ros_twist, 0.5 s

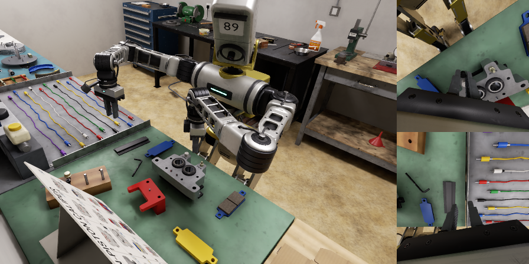R 380 -310 147, 0 0 -100, 21 -98 0, 24. L 250 22 96, 0 -1 -100, 71 70 -1, 13. Base. Camera 809 505 664, -63 -54 -56, -67 74 6

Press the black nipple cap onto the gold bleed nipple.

right_twist: {linear: {x: 0.000, y: 0.000, z: 0.000}, angular: {x: 0.00, y: 0.00, z: 0.00}}
right_gripper: {position: 0.024}
left_twist: {linear: {x: 0.054, y: 0.112, z: 0.033}, angular: {x: 0.00, y: 0.00, z: 0.00}}
left_gripper: {position: 0.008}
cmd_vel: {linear: {x: 0.000, y: 0.000}, angular: {z: 0.000}}
